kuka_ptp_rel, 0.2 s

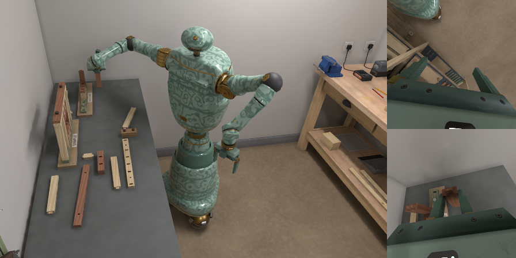R joints 108 96 -108 103 117 -158 14, 260 -677 1027, -44 -63 -64, -82 58 0, 31. L joints -11 127 -21 129 108 -42 45, 310 422 927, 0 0 -100, 1 100 0, 110. Torso joints 324. Base. Camera 1360 1012 2021, -64 -49 -60, -65 76 7

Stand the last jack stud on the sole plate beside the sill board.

R: PTP_REL {A1 -0.33, A2 -0.23, A3 0.36, A4 0.18, A5 1.06, A6 -1.03, A7 1.20}
R: GRIP(0.0)
L: PTP_REL {A1 -0.17, A2 -0.32, A3 0.06, A4 -0.49, A5 0.35, A6 -0.16, A7 -0.56}
SET_base({forward 1.6, left 2.7, turn_left 0.04})
